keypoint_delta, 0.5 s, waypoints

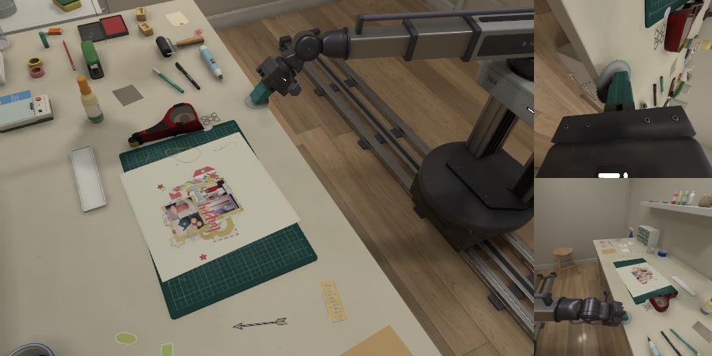R -25 734 911, -69 65 -31, -59 -76 -27, 0. Base. Camera 749, 0 76 65, 100 0 0

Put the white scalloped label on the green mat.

R515496507505511503475460489 B500500500
